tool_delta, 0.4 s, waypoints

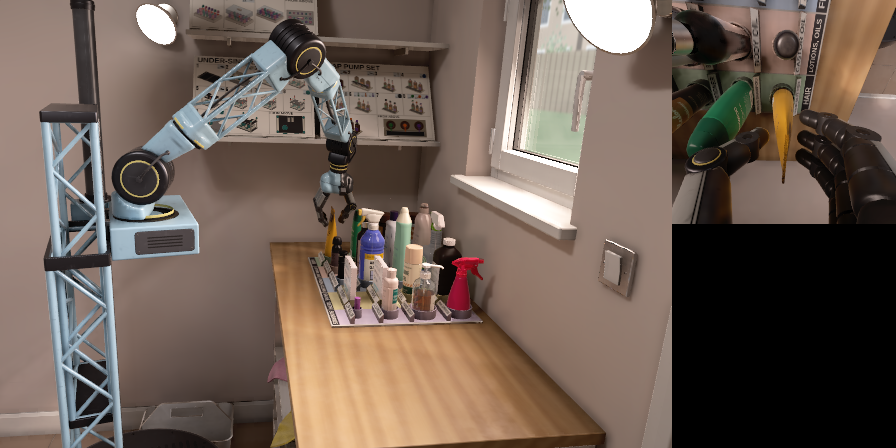R 8 469 1876, -7 98 20, -99 -3 -16, 37, tips 0 -32 176, 30 28 179, 0 28 179, -30 28 178. Camera 644, 1 25 97, 100 -4 0

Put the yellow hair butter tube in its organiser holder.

R500499483500500500499t500501500i500501500m500500500r500501500
